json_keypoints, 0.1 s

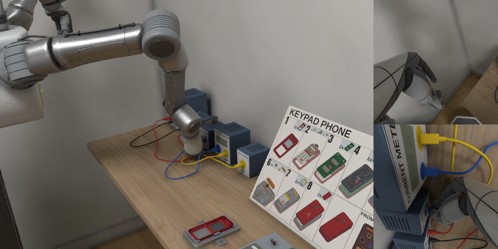R 635 -189 47, 55 81 -22, -15 -16 -98, 0, tips 18 47 132, 17 64 137, 7 48 67, -11 46 60. L 286 128 432, 5 -7 -100, -35 -93 4, 10, tips 17 -32 122, 18 -69 123, 7 -47 80, -11 -43 71. Base. Camera 5 -1395 670, 40 83 -38, 88 -46 -8
{"right": {"points": [568.5, -285.3, 72.6, 636.0, -186.9, 56.5, 633.1, -190.1, 37.0], "thumb": [18.2, 47.4, 132.5], "index": [16.7, 63.8, 137.4], "middle": [7.2, 48.5, 67.5], "ring": [-10.9, 46.5, 60.3]}, "left": {"points": [279.5, 136.3, 551.7, 280.7, 114.4, 432.8, 291.3, 142.5, 431.5], "thumb": [16.6, -32.0, 122.5], "index": [18.1, -69.1, 123.4], "middle": [7.1, -47.4, 80.2], "ring": [-11.0, -43.5, 71.0]}, "base": [0.0, 0.0, 0.000]}

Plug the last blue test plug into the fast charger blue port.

{"right": {"points": [574.4, -284.5, 72.5, 642.5, -186.4, 56.7, 639.6, -189.6, 37.2], "thumb": [23.9, 87.1, 107.0], "index": [28.3, 10.0, 103.8], "middle": [7.2, 48.3, 67.4], "ring": [-10.9, 46.4, 60.2]}, "left": {"points": [281.3, 136.6, 551.3, 282.3, 114.7, 432.4, 292.8, 142.6, 431.1], "thumb": [16.7, -31.5, 122.5], "index": [18.1, -68.9, 123.3], "middle": [7.0, -47.5, 80.3], "ring": [-11.0, -43.5, 71.1]}}
